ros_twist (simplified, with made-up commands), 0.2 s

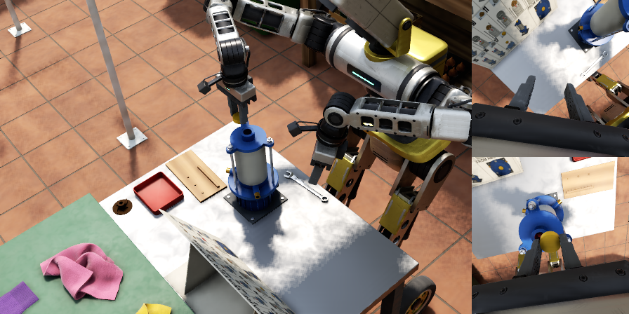R 396 -174 333, 0 -1 -100, -1 -100 1, 31. L 389 114 336, 15 -21 -97, -80 -59 0, 50. Base. Camera 1080 853 1438, -38 -59 -71, -78 62 -10

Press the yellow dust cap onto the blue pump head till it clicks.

right_twist: {linear: {x: -0.021, y: 0.081, z: -0.007}, angular: {x: 0.04, y: 0.02, z: 0.04}}
right_gripper: {position: 0.023}
left_twist: {linear: {x: 0.000, y: 0.000, z: 0.000}, angular: {x: 0.00, y: 0.00, z: 0.00}}
left_gripper: {position: 0.050}
cmd_vel: {linear: {x: 0.000, y: 0.000}, angular: {z: 0.00}}
